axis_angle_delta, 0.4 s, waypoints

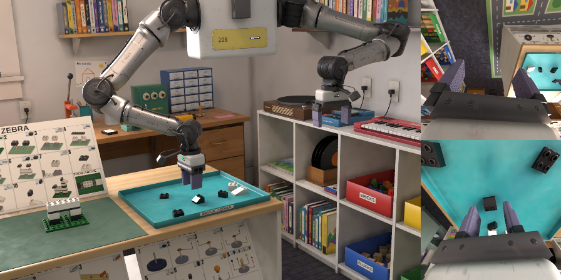R 269 -253 854, 0 0 -100, -97 -23 0, 46. L 393 192 1040, 0 0 -100, 0 -100 0, 94. Base. Camera 1779 -664 1379, -93 29 -24, 31 95 -4

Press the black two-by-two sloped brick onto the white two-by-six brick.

right position: 0.0 2.2 -1.0; rotation: -0.37 -0.17 0.91 0.3
left position: 0.0 0.0 0.0; rotation: -0.89 0.04 -0.46 0.1
